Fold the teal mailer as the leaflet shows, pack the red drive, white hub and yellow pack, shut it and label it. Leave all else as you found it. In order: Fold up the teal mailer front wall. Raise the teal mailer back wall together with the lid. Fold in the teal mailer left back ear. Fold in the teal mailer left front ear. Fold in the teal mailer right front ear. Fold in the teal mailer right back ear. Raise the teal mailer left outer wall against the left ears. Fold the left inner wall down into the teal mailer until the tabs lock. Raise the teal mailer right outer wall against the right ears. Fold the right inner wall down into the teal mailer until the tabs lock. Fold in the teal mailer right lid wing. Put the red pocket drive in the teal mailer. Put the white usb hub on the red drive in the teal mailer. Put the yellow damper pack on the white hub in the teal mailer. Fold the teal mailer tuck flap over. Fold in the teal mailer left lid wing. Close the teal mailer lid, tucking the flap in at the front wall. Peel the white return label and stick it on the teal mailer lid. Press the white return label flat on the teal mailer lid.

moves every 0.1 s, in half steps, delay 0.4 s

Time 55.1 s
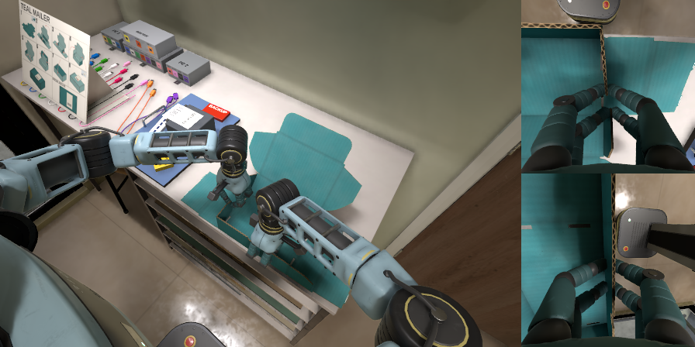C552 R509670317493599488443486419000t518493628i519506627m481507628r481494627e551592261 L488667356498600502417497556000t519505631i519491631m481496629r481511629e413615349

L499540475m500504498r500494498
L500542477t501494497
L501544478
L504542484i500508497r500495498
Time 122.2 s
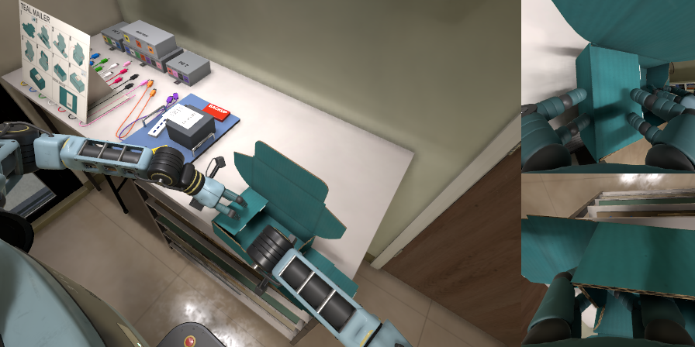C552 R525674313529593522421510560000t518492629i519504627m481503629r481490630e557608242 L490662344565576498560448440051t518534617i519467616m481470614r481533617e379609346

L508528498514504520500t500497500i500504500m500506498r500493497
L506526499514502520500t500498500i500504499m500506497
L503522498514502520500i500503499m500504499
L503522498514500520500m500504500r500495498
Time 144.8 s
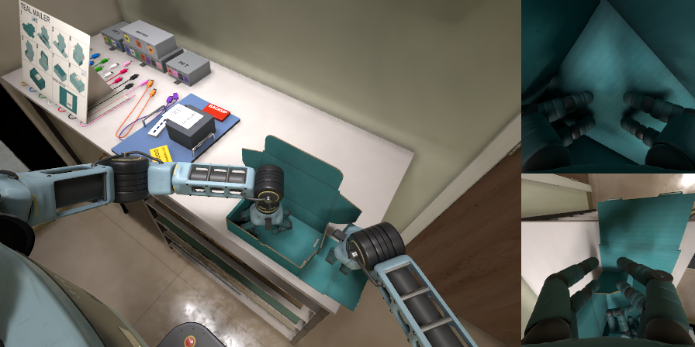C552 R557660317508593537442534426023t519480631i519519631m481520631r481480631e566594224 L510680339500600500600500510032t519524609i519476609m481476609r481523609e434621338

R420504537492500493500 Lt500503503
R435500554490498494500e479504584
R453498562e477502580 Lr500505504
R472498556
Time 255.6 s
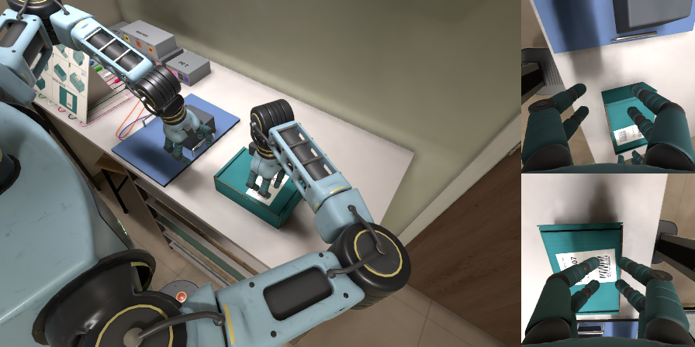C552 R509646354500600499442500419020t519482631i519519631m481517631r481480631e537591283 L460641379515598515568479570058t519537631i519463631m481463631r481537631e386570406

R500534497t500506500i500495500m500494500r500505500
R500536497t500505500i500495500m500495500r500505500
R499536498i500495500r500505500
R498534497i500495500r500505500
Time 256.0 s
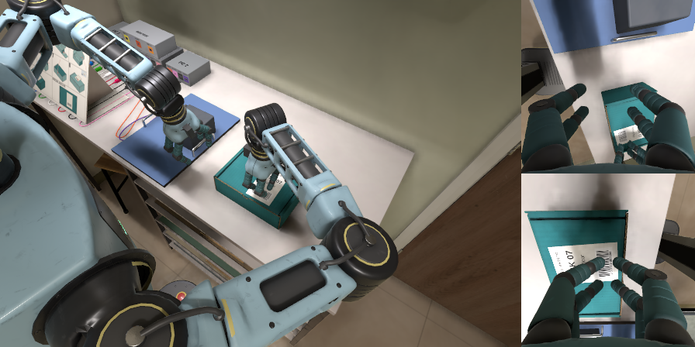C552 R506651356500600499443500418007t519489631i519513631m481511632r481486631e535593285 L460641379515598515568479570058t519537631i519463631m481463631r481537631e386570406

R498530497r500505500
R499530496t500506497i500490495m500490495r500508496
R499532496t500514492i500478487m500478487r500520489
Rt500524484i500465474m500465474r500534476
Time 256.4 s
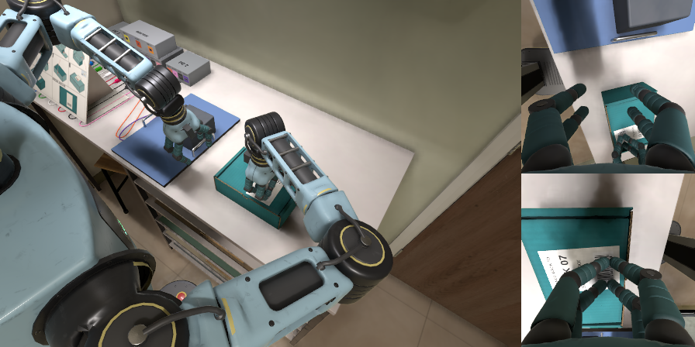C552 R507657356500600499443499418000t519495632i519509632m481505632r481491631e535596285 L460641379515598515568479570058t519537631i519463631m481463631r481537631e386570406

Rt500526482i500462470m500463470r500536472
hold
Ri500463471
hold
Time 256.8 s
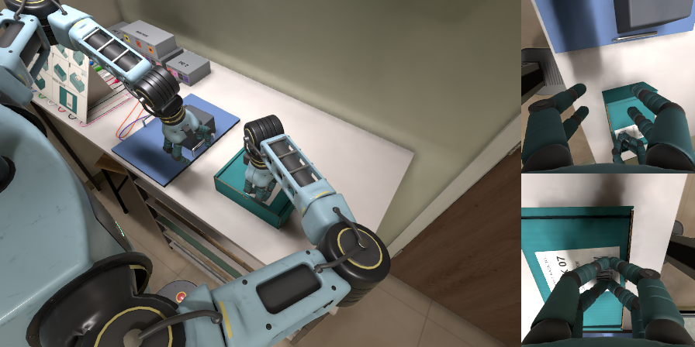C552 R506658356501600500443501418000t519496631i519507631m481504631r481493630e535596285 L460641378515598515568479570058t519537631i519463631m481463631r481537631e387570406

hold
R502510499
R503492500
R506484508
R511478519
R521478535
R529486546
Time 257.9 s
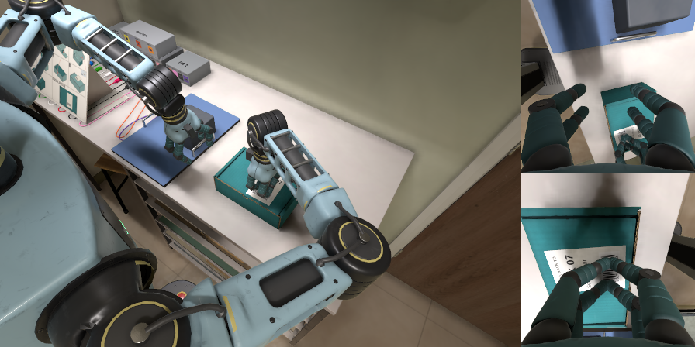C552 R508656359500600499443499418000t519497630i519506630m481503630r481494630e534595287 L460641379515598515568479570058t519537631i519463631m481463631r481537631e386570406

R500524497t500516490i500473483m500474482r500524484
Rt500523484i500464472m500466472r500534474
Rt500524483m500465471r500535473
hold
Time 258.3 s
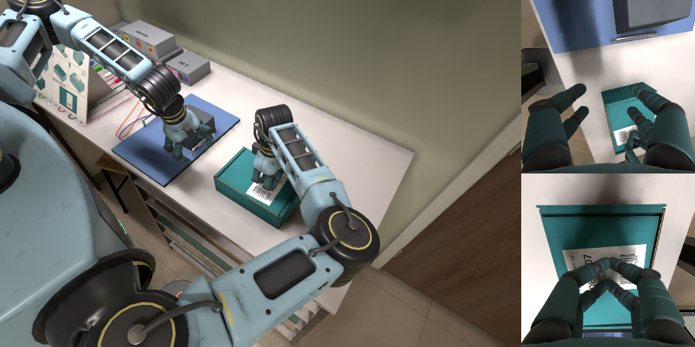C552 R511658364500600499443499418000t519497630i519506630m481503630r481494630e532596291 L460641379515598515568479570058t519537631i519463631m481463631r481537631e386570406

hold
Rt500525484i500463472
R500518497500500500500
R502510499
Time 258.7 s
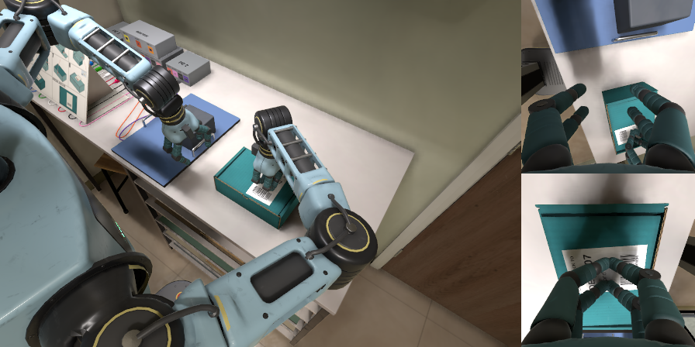C552 R511658364500600500443500418000t519497630i519506630m481503630r481493629e532596291 L460641378515598515568479570058t519537631i519463631m481463631r481537631e387570406

R503496500
R506482508m500464471
R520478530
R530478547i500463471
R528496544
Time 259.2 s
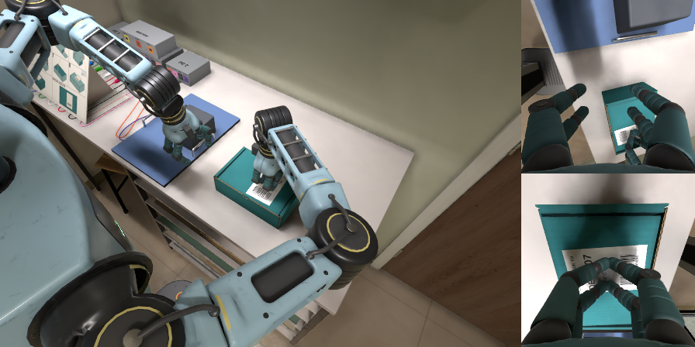C552 R511658364500600500443500418000t519497630i519506630m481503630r481493629e532596291 L460641379515598515568479570058t519537631i519463631m481463631r481537631e387570406

R519512529
R508524511
R504528502
R500524497t500524484m500465471
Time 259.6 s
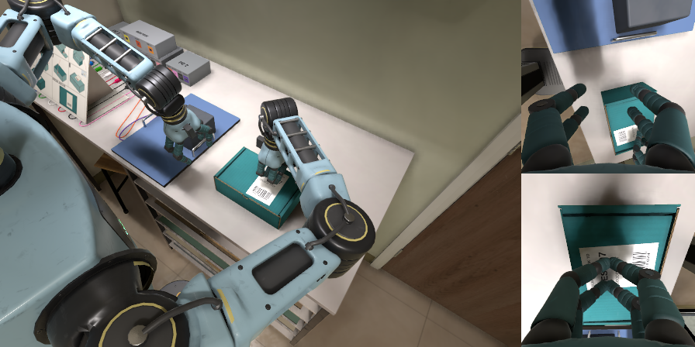C552 R515655369500600499443499418000t519497630i519507631m481503630r481493629e530594293 L460641379515598515568479570058t519537631i519463631m481463631r481537631e386570406

R500524497t500519488i500470479m500471479r500528481
Rm500471478r500529480
Rt500524483i500464471m500466471r500535473
hold
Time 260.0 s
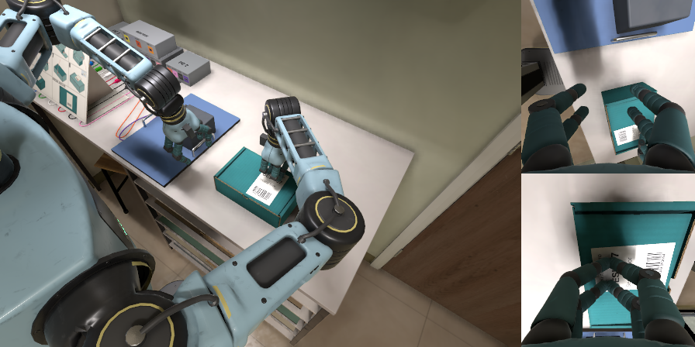C552 R516657372500600500443500418000t519497630i519506630m481503630r481493629e528595297 L460641379515598515568479570058t519537631i519463631m481463631r481537631e386570406

Ri500464472m500465471
Ri500463472r500536473
R502518499
R502502499
R502482496t500524484i500464472m500465472r500535474
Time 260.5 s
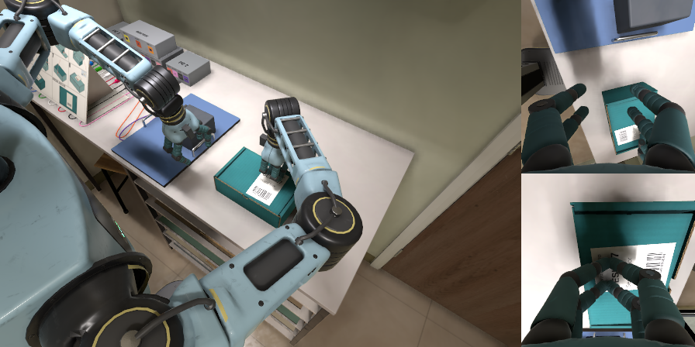C552 R516657372500600500443500418000t519497629i519506630m481502630r481493629e528595297 L460641379515598515568479570058t519537631i519463631m481463631r481537631e387570406

R513460483500502500500t500512492i500476484m500478484r500523485
R524440465500504500500t500486501i500505498m500509499r500494499
R536432444500508500500t500471502i500528501m500532501r500473502
R541436430500510500500t500473502i500531501m500533501r500470501
R545446420500510500500t500476501i500527502r500474502
R545454412498512501500m500514500
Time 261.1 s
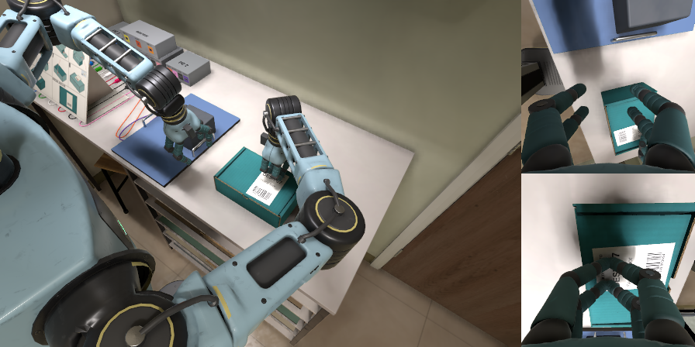C552 R517656372500600500443500418000t519497629i519507630m481503630r481493630e528594296 L460641379515598515568479570058t519537631i519463631m481463631r481537631e386570406

R543460404498512501500
R539464394498514501500
R538468383498516501500e531482390
R534474381499516498500e524480388
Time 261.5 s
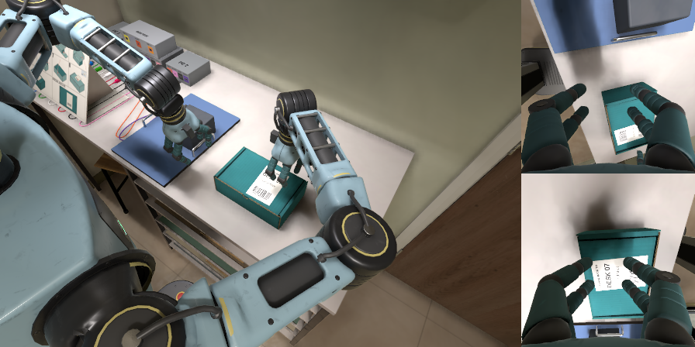C552 R523645362500600500439501421046t519469631i519531631m481531631r481468631e536590287 L460641379515598515568479570058t519537631i519463631m481463631r481537631e386570406

R525484409497512500500
hold
hold
hold
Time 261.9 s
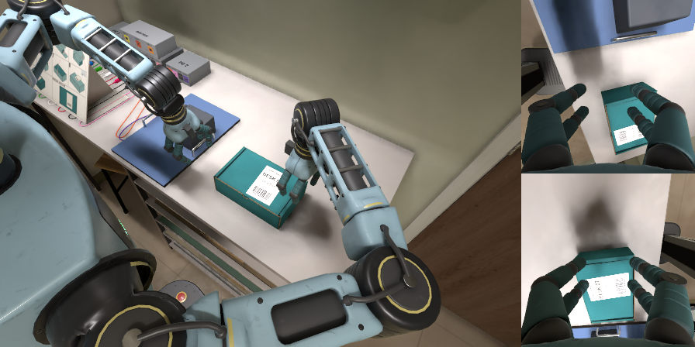C552 R530639347500600501433501425057t519463631i519537631m481537631r481463631e542587270 L460641379515598515568479570058t519537631i519463631m481463631r481537631e386570406

hold
R498498497500500500500
hold
hold
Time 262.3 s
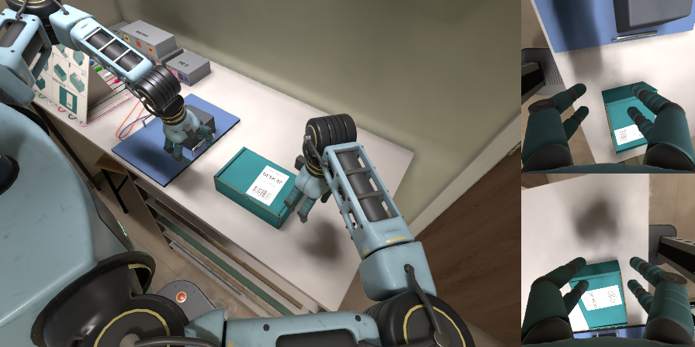C552 R533637335500600500430500429057t519463631i519537631m481537631r481463631e544585260 L460641379515598515568479570058t519537631i519463631m481463631r481537631e386569406

hold
hold
hold
hold
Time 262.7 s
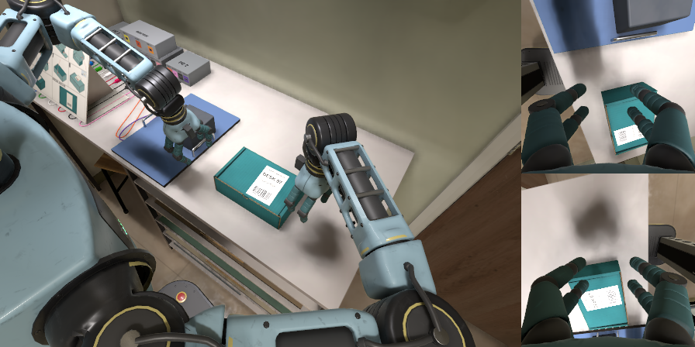C552 R533637335500600499430500429057t519463631i519537631m481537631r481463631e544585260 L460641379515598515568479570058t519537631i519463631m481463631r481537631e386569406

hold
hold
hold
hold
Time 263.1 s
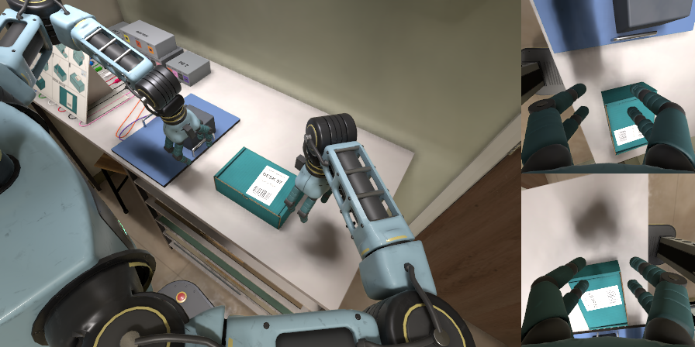C552 R533637335500600500430500429057t519463631i519537631m481537631r481463631e544585260 L460641379515598515568479570058t519537631i519463631m481463631r481537631e386569406

hold
hold
hold
hold
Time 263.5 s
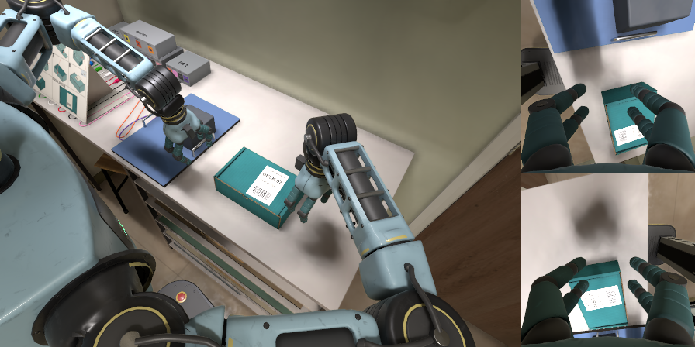C552 R533637335500600500430500429057t519463631i519537631m481537631r481463631e544585260 L460641379515598515568479570058t519537631i519463631m481463631r481537631e386569406

done
